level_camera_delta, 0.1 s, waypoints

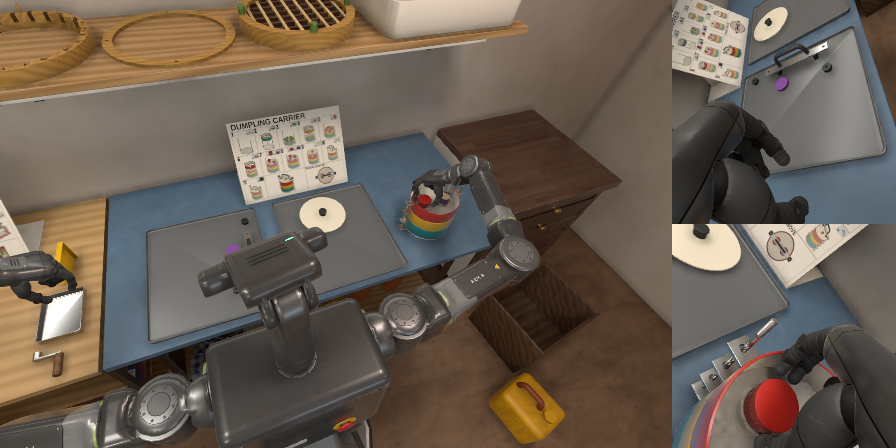R 350 839 799, -1 100 1, -74 -1 68, 54, tips 15 12 125, 24 81 125, 7 81 125, -10 41 64, -21 38 58. L -580 713 351, 0 100 0, -75 0 -66, 18, tips 15 -23 124, 15 -70 125, 6 -44 74, -10 -40 66, -22 -40 59. Base. Camera 985, 4 78 63, 100 -5 0

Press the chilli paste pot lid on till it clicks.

R500499500500501500501t500500500i500500500m500500500r500500502l500500501 L500500500500500500501t500501501i500500500m500501499r500499500l501500499 B500501500
